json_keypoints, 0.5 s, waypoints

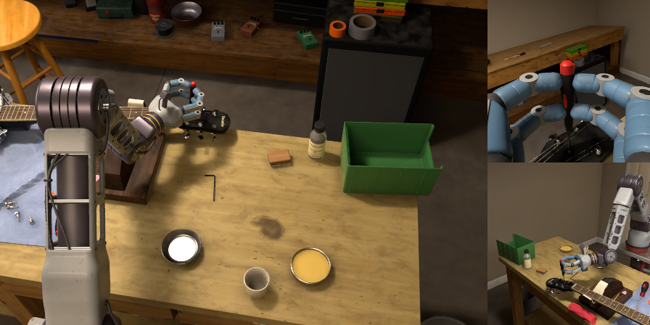R 982 1 174, 91 -41 -11, -42 -89 -16, 9, tips 20 -13 130, 18 12 130, -18 9 131, -18 -11 131. Base. Camera 4 -371 1194, 60 15 -79, 21 -98 -2
{"arm": {"points": [873.4, 50.1, 187.1, 988.3, 13.9, 176.7, 975.9, -12.3, 172.1], "thumb": [20.1, -13.4, 129.6], "index": [18.4, 11.9, 129.8], "middle": [-18.4, 8.7, 131.0], "ring": [-18.4, -10.6, 130.7]}, "base": [0.0, 0.0, 0.000]}

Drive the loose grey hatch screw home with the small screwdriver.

{"arm": {"points": [921.9, 103.6, 193.3, 989.0, 5.6, 173.6, 971.5, -4.0, 172.2], "thumb": [18.4, 3.5, 117.5], "index": [17.4, -14.8, 108.4], "middle": [-19.4, -13.0, 115.1], "ring": [-19.4, 14.6, 110.8]}, "base": [-0.1, 0.2, 0.000]}
